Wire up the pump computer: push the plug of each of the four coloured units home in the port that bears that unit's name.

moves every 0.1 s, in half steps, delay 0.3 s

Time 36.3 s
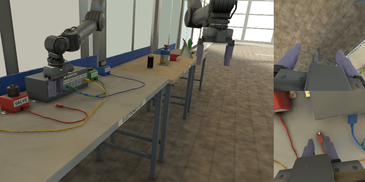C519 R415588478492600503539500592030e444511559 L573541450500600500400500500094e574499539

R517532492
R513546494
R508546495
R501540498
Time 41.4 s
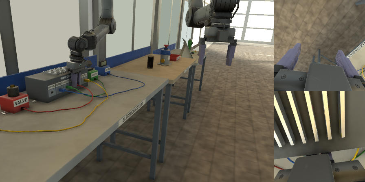C519 R423592525492600503540500592012e454517606 L574541450500600500400500500094e574499539

R500500500
R500500500
hold
hold
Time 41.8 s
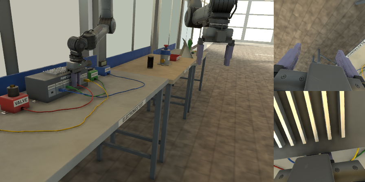C519 R423592525493600503541500591012e455517606 L572541450500600500400500500094e574499539

hold
hold
R503500499
R504500498
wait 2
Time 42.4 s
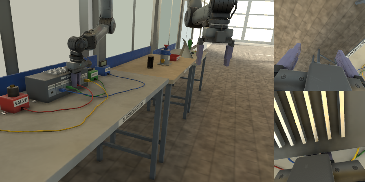C519 R423592525492600504541500591012e455517606 L573541450500600500400500500094e574499539

R504500498498500499518
hold
hold
hold
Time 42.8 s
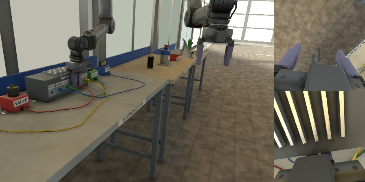C519 R423592525492600504541500591012e454517606 L573541450500600500400500500094e574499539

hold
hold
R501492498
R507478497
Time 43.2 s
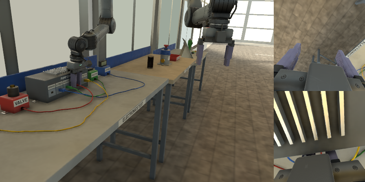C519 R424592525493600503541500591030e455517606 L573541450500600500400500500094e574499539

R512454493500500500540
R519426489501500498540
R523410484501500498540
R524406482502500501540
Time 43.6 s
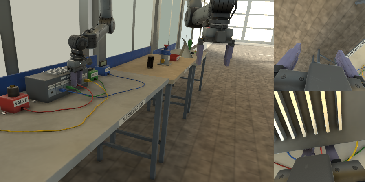C519 R425589524493600503541500591030e454517606 L573541450500600500400500500094e574499539

R520418484502500501540
R512444489500500500531
R507470493
R504488498501500498500
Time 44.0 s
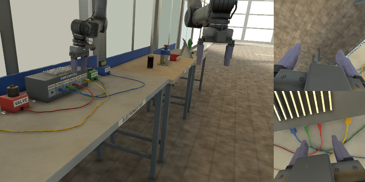C519 R430568520492600503541500591077e439515607 L573541450500600500400500500094e574499539

hold
hold
hold
hold
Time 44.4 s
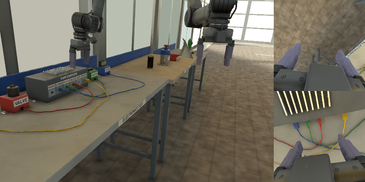C519 R431564520493600503541500591094e437515606 L573541450500600500400500500094e574499539

hold
hold
hold
hold
